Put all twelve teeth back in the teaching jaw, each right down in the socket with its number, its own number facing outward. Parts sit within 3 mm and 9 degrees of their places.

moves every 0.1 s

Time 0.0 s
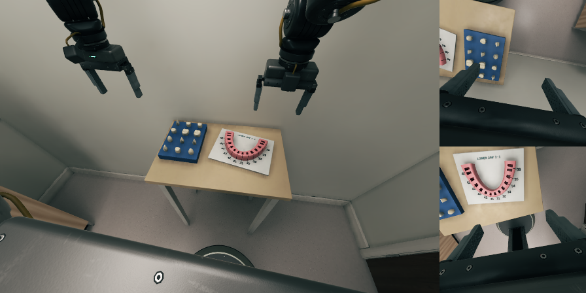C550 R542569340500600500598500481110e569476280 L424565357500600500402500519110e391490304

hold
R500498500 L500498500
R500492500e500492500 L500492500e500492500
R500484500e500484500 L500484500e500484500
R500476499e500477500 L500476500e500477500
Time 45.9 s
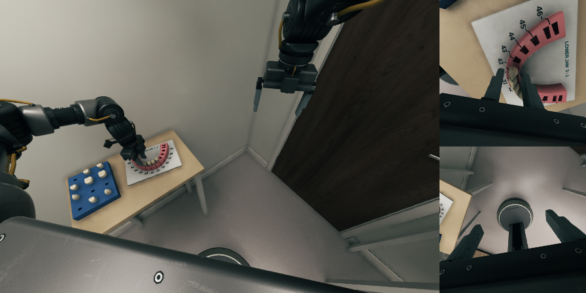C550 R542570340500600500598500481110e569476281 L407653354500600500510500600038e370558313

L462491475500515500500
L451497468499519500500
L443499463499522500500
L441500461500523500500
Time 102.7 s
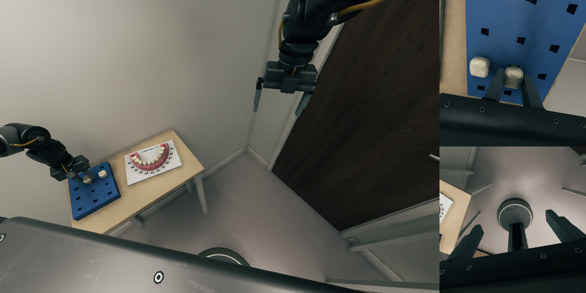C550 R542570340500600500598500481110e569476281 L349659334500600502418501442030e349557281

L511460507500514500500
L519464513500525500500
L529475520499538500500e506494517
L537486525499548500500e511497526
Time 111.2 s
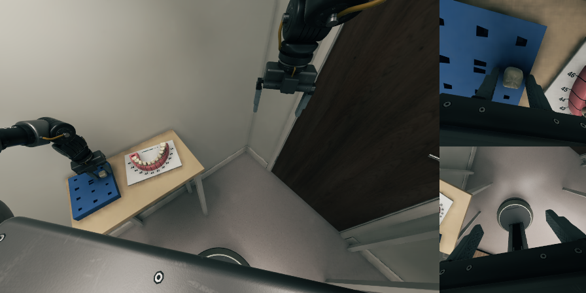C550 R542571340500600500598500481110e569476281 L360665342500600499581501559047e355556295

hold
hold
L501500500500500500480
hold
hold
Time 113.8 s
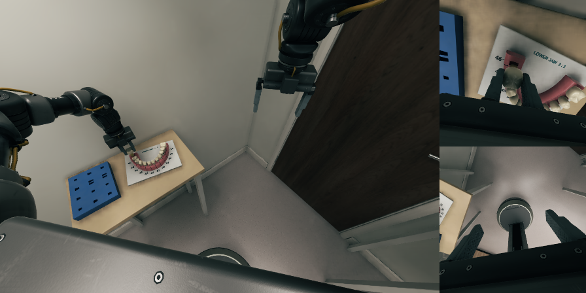C550 R542571340500600500598500481110e569476281 L389653368500600498581501559030e374554317

hold
hold
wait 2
L500500500
L500502500
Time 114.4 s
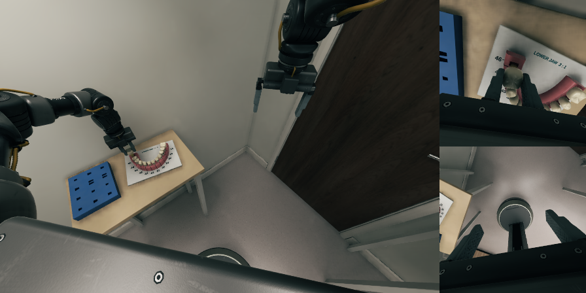C550 R542571340500600500598500481110e569476281 L388654368500600499581501559030e374554317

L500504500
L501505500
L501506500
L500506500
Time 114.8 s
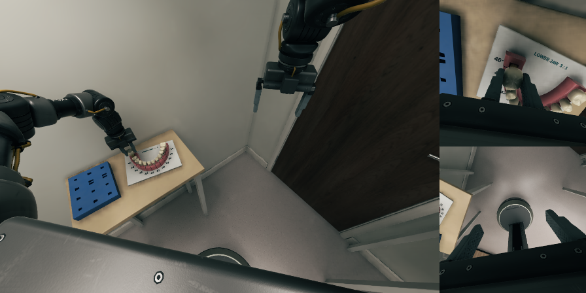C550 R542571340500600500598500481110e569476281 L389655368500600499581501559030e375555318

L500506500
L500506500
L500506500
L500506500
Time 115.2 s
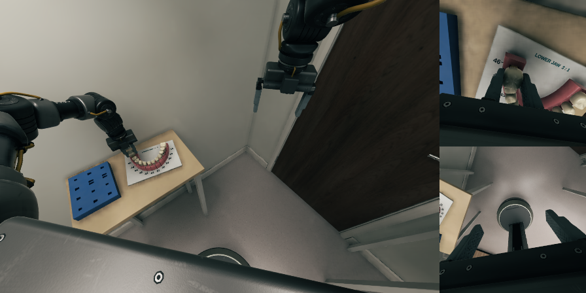C550 R542571340500600500598500481110e569476281 L389658368500600499581501558030e375557318

L500506500
L500506500
L500506500
L500507500
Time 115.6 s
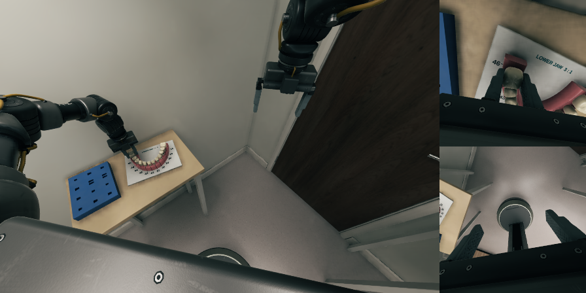C550 R542571340500600500598500481110e569476281 L388660368500600499581501559030e376558318

L500507500
L500505500
hold
hold
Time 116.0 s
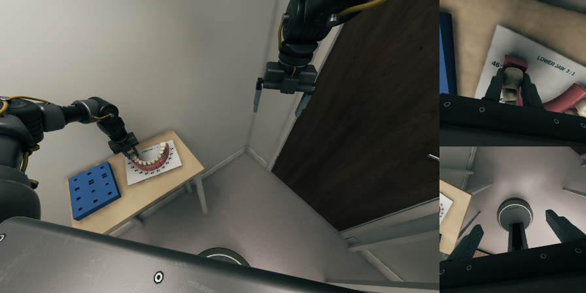C550 R542571340500600500598500481110e569476281 L388662368500600499581501559030e376559319

L500500500500500500510
hold
hold
hold
L500498500
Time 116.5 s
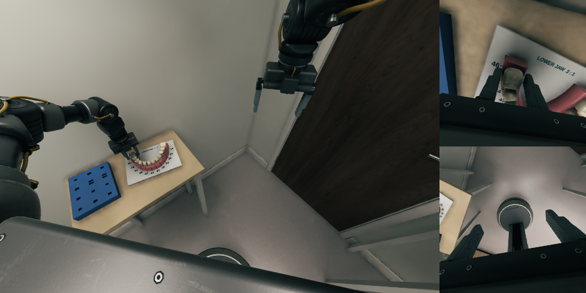C550 R542571340500600500598500481110e569476281 L388662368500600499581501559040e376559318

L500491500
L500482500
L501468500
L500458498500500500520
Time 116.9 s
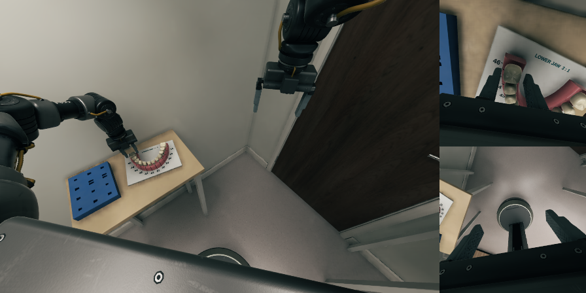C550 R542571340500600500598500481110e569476281 L388658368500600499581501559040e375556317

L498450493
L497451488
L498468490e490477490
L499486495e499479498
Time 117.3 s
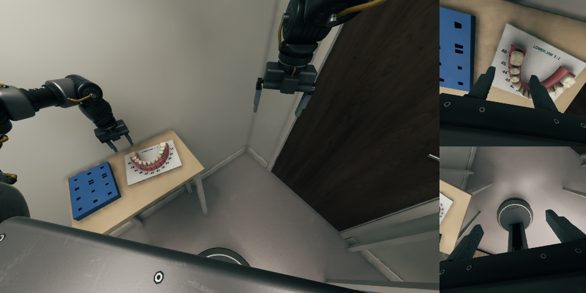C550 R542571340500600500598500481110e569476282 L388639365500600499581500559060e369547313

Le505481504
Le507482505
Le507483505
L500500499500500500520e507484504
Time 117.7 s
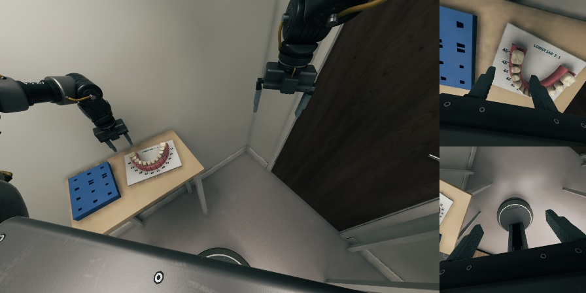C550 R542571340500600500598500481110e569476281 L388639365500600499581501558060e371540314

L497489486e494482491
L492477468
L488473451
L486482442
